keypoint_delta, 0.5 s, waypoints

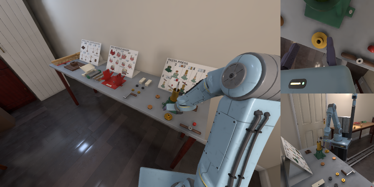R 247 554 471, 2 87 49, 100 -1 -2, 72. Base. Camera 641, 0 65 76, 100 0 0

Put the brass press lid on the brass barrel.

R500569494492501491491501505 B500500500
